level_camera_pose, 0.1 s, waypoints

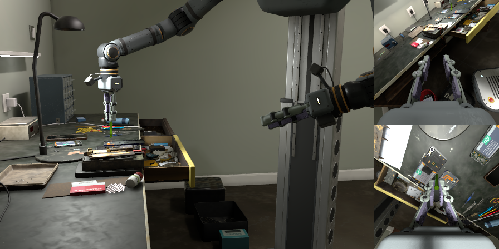R -280 201 1328, -1 100 0, -75 -1 66, 9. L 203 143 864, -83 37 42, 54 31 78, 32. Camera 1081, 0 17 99, 100 0 0
R430550582499600500425499566009 L551536466417537542554531578032

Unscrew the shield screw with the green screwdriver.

R430551582500600500425500567000
